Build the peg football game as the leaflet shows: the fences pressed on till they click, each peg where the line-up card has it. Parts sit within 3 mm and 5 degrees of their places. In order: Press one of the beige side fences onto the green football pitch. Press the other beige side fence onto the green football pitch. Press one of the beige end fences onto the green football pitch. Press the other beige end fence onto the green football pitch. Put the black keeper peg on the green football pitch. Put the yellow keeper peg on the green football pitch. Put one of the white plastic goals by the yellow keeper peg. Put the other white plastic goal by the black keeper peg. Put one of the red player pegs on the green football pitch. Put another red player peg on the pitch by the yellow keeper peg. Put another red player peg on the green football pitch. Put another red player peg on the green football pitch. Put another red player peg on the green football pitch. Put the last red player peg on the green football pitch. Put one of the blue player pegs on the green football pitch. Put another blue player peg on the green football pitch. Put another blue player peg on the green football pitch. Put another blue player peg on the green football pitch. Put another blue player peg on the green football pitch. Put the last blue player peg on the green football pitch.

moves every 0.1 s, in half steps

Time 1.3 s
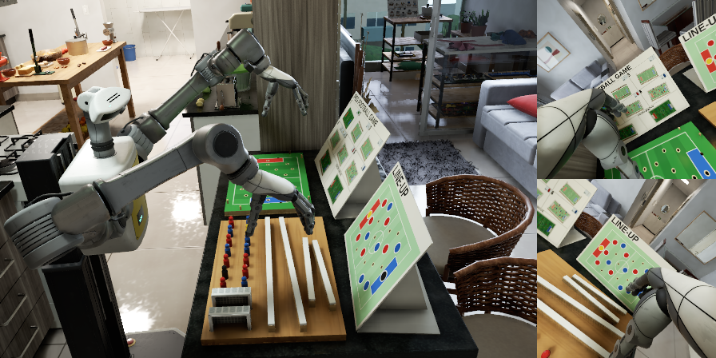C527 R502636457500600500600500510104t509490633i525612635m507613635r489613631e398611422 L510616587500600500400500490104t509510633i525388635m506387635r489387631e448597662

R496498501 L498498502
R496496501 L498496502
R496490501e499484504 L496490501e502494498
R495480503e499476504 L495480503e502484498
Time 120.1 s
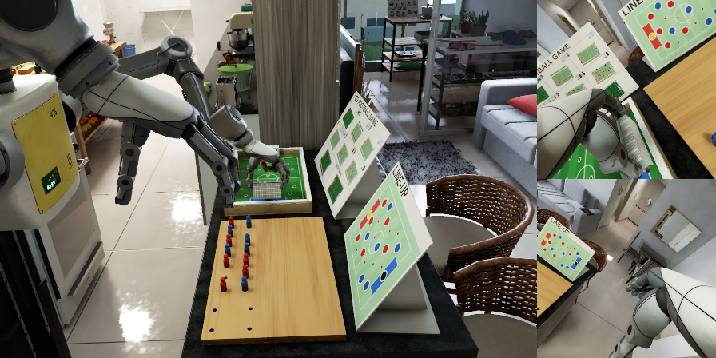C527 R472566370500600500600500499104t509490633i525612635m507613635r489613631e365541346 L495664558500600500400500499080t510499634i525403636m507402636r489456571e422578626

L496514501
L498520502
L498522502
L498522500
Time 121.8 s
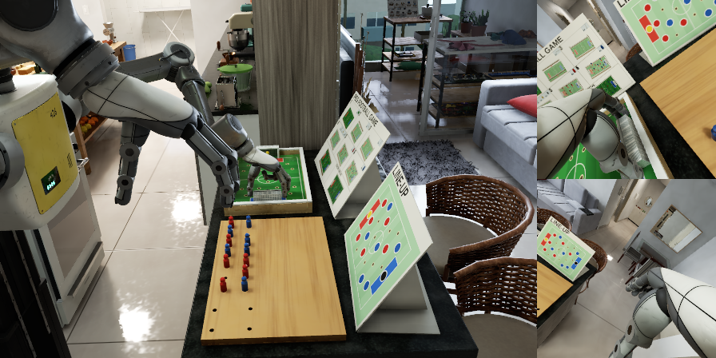C527 R472566370500600500600500499104t509490633i525612635m507613635r489613631e365541346 L495671558500600500400500499091t510504634i525397636m507397636r489456571e423583626

L498498500t500501500i500496500
Lm500499500
hold
hold
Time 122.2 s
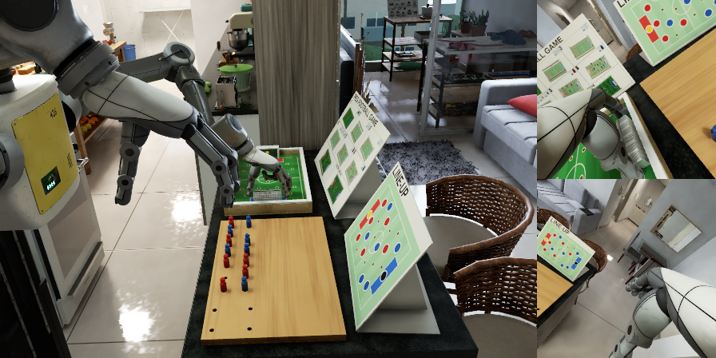C527 R472566370500600500600500499104t509490633i525612635m507613635r489613631e365541346 L495671558500600500400500499096t510505634i525393636m507393636r489456571e423583626

L498470500t500499500i500502500m500503500
L497442495t501495500i500505500m500506500
L490432469500506500500t501492500i500508500m500509500e508462489
L484438438500512500500t501491500i500509500m500510500e525466477
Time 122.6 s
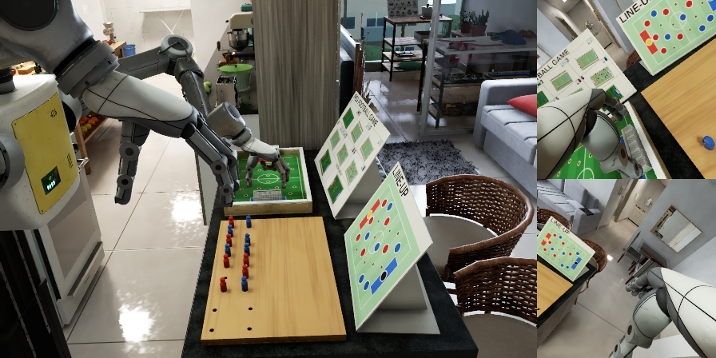C527 R472566371500600500600500499104t509490633i525612635m507613635r489613631e365541346 L494659553500600500400500502081t511498634i525400636m507401636r489456571e423577626

L481458416502514500500t501492500i500509500m500510500e542482464
L479480404502516500500t501491500i500509500m500510500e552500458
L480494400500518500500t501492500i500509500m500511500e555512450
L478502399500518500500t501492500i500509500m500511500e556518446
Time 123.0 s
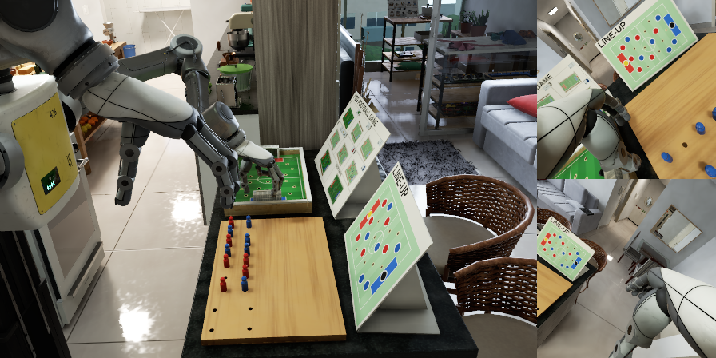C527 R472566370500600500600500499104t509490633i525612635m507613635r489613631e365541346 L490655532500600501401500514058t512487634i525413636m507415636r489456571e433576617

L476504399500518500500t501492500i500510500m500511500e557518440
L476506401498516500500t502491500i500510500m500510500e554520436
L476506399498516500500t502491500i500510500m500506500e554520429
L476510401500518500500t502490500m500506500e552520429
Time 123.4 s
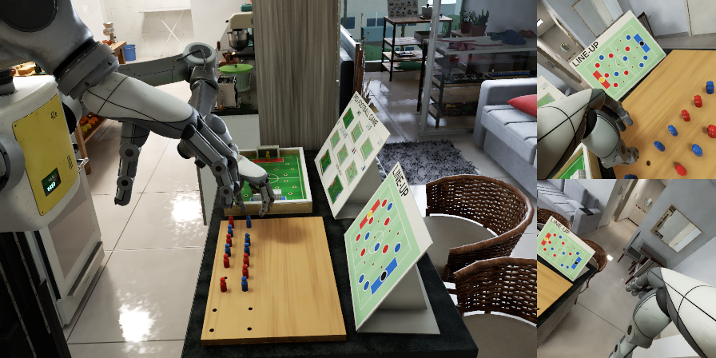C527 R472566370500600500600500499104t509490633i525612635m507613635r489613631e365541346 L485657509500600501404500527035t514476635i525425636m507426636r489456571e445580603

L478510401500518500500t500497499i500503499m500502499e548518424
L479516406500516500500t501488497i500509498m500508498r500500499e543524423
Re500492508 L480518418498514500500t500499500i501503500m500502500r500500501e532524433
L483520435498512500500t500498501r500500501
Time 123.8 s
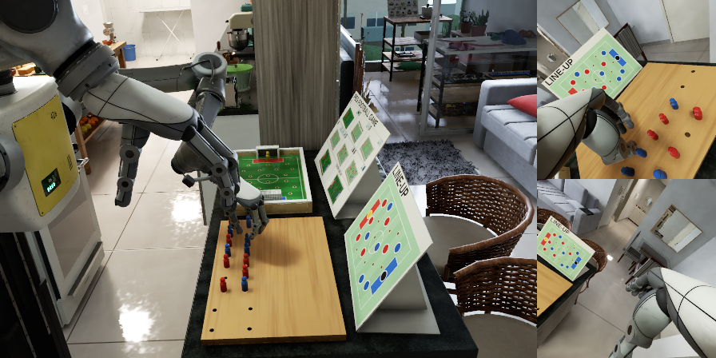C527 R472566370500600500600500499104t509490633i525612635m507613635r489613631e365541346 L482661489500600501408500538022t515469634i526431635m507431635r489456571e455584587

L487522456498510500500t500498500i500501500m500502500r500500501
L489524473t501482495i498509497m500509497r500500497
L494516489t500499500i500499500m500499500r500500499
Lt499505502r500500501
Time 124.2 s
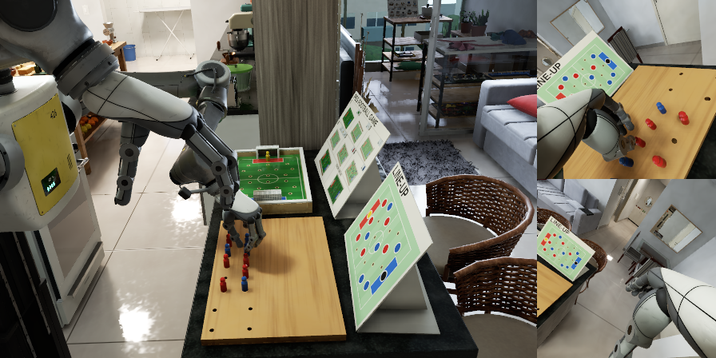C527 R472566370500600500600500499104t509490633i525612635m507613635r489613631e365541346 L480665484500600501409500541013t517463633i525433635m507434634r489456570e457589581

hold
hold
L499516504500502500500
L501534506
